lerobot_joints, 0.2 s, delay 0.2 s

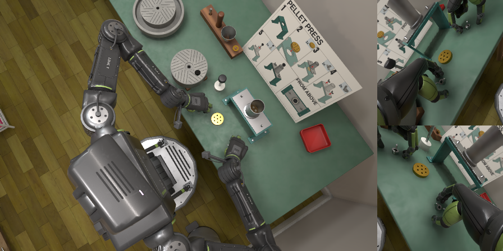R joints 67 44 -95 125 31 -63 63, 400 -69 15, 2 0 -100, 86 51 2, 42, tips 15 15 124, 24 73 126, 6 73 125, -10 41 62, -22 40 56. L joints 70 59 -101 134 27 -57 65, 370 141 15, 3 0 -100, -88 48 -2, 42, tips 15 -15 124, 24 -72 125, 6 -73 125, -10 -41 61, -22 -40 56. Torso joints 389. Base. Camera 212 -32 1106, 7 12 -99, 86 -52 0
{"right_j1.pos": 67.3, "right_j2.pos": 43.5, "right_j3.pos": -94.6, "right_j4.pos": 125.1, "right_j5.pos": 31.1, "right_j6.pos": -62.7, "right_j7.pos": 62.9, "right_grip.pos": 44, "right_thumb_x.pos": 15.1, "right_thumb_y.pos": 15.2, "right_thumb_z.pos": 124.1, "right_index_x.pos": 24.0, "right_index_y.pos": 72.5, "right_index_z.pos": 125.7, "right_middle_x.pos": 6.0, "right_middle_y.pos": 72.6, "right_middle_z.pos": 125.4, "right_ring_x.pos": -10.3, "right_ring_y.pos": 40.8, "right_ring_z.pos": 62.0, "right_little_x.pos": -22.0, "right_little_y.pos": 39.7, "right_little_z.pos": 56.0, "left_j1.pos": 69.9, "left_j2.pos": 58.6, "left_j3.pos": -101.3, "left_j4.pos": 134.0, "left_j5.pos": 26.6, "left_j6.pos": -57.1, "left_j7.pos": 64.9, "left_grip.pos": 44, "left_thumb_x.pos": 15.0, "left_thumb_y.pos": -15.2, "left_thumb_z.pos": 124.0, "left_index_x.pos": 23.6, "left_index_y.pos": -72.3, "left_index_z.pos": 125.3, "left_middle_x.pos": 6.1, "left_middle_y.pos": -72.5, "left_middle_z.pos": 125.5, "left_ring_x.pos": -10.3, "left_ring_y.pos": -41.2, "left_ring_z.pos": 61.3, "left_little_x.pos": -21.8, "left_little_y.pos": -39.5, "left_little_z.pos": 56.0, "t1.pos": 388.8, "forward.pos": 0.0, "left.pos": 0.0, "turn_left.pos": 0.0}

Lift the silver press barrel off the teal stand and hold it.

{"right_j1.pos": 70.7, "right_j2.pos": 44.1, "right_j3.pos": -92.0, "right_j4.pos": 128.0, "right_j5.pos": 36.1, "right_j6.pos": -66.5, "right_j7.pos": 62.8, "right_grip.pos": 40, "right_thumb_x.pos": 15.0, "right_thumb_y.pos": 20.4, "right_thumb_z.pos": 124.2, "right_index_x.pos": 23.9, "right_index_y.pos": 72.7, "right_index_z.pos": 125.6, "right_middle_x.pos": 5.9, "right_middle_y.pos": 73.0, "right_middle_z.pos": 125.3, "right_ring_x.pos": -10.3, "right_ring_y.pos": 41.0, "right_ring_z.pos": 64.7, "right_little_x.pos": -21.0, "right_little_y.pos": 39.7, "right_little_z.pos": 58.0, "left_j1.pos": 75.0, "left_j2.pos": 60.4, "left_j3.pos": -96.1, "left_j4.pos": 138.5, "left_j5.pos": 35.3, "left_j6.pos": -61.2, "left_j7.pos": 66.6, "left_grip.pos": 38, "left_thumb_x.pos": 15.0, "left_thumb_y.pos": -20.7, "left_thumb_z.pos": 124.0, "left_index_x.pos": 23.5, "left_index_y.pos": -72.8, "left_index_z.pos": 125.2, "left_middle_x.pos": 6.0, "left_middle_y.pos": -72.7, "left_middle_z.pos": 124.8, "left_ring_x.pos": -10.2, "left_ring_y.pos": -41.1, "left_ring_z.pos": 64.6, "left_little_x.pos": -21.8, "left_little_y.pos": -39.5, "left_little_z.pos": 58.0, "t1.pos": 388.8, "forward.pos": -0.2, "left.pos": 0.1, "turn_left.pos": 0.0}
